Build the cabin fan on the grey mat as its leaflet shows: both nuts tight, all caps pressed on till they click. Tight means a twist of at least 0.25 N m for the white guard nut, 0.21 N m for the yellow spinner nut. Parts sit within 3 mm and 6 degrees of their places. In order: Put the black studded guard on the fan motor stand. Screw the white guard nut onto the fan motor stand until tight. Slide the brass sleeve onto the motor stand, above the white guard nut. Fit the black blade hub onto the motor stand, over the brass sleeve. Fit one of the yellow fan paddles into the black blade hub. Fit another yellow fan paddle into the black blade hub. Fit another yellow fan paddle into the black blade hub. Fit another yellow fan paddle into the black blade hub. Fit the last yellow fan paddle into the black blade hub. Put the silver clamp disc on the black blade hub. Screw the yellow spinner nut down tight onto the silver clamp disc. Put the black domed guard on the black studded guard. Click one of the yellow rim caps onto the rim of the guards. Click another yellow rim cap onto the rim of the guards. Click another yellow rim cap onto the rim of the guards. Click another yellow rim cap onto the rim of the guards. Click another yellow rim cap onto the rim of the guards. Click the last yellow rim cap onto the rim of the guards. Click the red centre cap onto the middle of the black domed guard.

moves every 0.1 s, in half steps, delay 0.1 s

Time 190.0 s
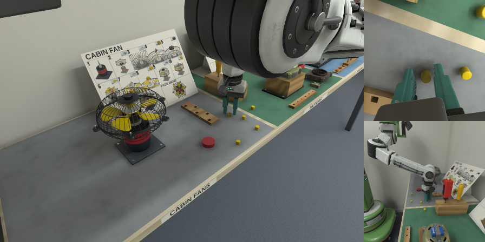C537 R539632435500600500593500464027e583542372

R500502500
hold
hold
hold
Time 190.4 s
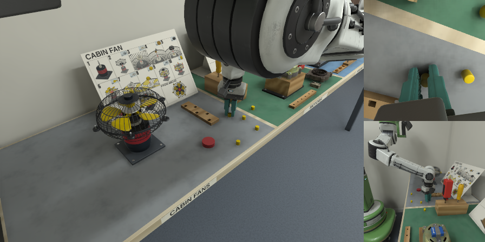C537 R539633435500600500593500464013e583543372

hold
hold
R500484500
R500464500500502500500
R494436497500506500500
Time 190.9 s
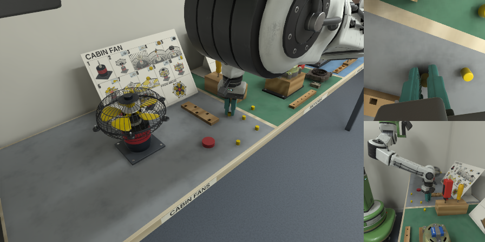C537 R539629435500600500593500464013e584540372

R481416492498510500500
R451410485498518500500e505460509
R424416477498524500500
R403428469500524500500
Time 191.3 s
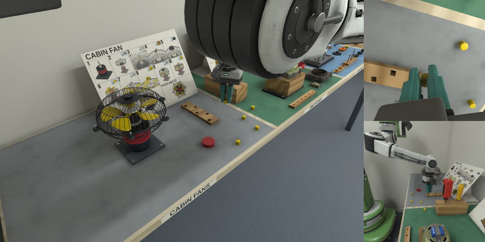C537 R530612432500600500588500453013e585532374

R395436466500524500500
R389444465498526500500
R387448465498526500500
R387450465500526500500
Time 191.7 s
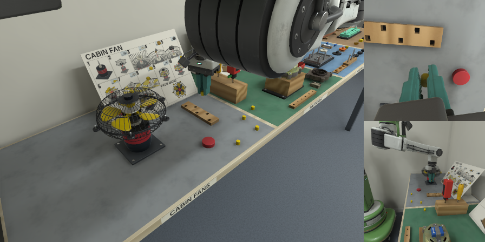C537 R507600425500600500578500438013e577526383

R389452465500524500500e439488548
R391456466500524502500e435490546
R401464468500522502500e434492542
R428480477500516500500e447496531
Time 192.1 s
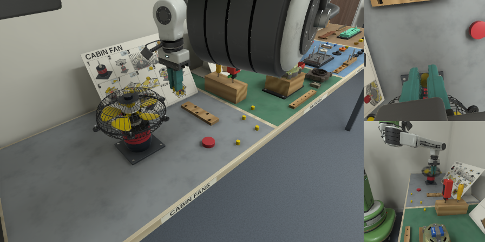C537 R485591417500600500566500425013e563523393

R457494486500510500500
R480500494
R492500497
hold
